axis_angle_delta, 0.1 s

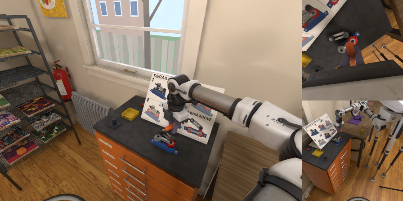R 694 -172 146, 1 0 -100, -92 -39 -1, 15. Base. Head -8 33. Camera 258 -12 595, 83 -12 -55, -14 -99 0

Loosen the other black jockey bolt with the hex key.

position: 0.1 0.0 -0.1; rotation: 0.00 0.00 1.00 30.5; gripper: 0.0
base: 0.0 0.0 0.0
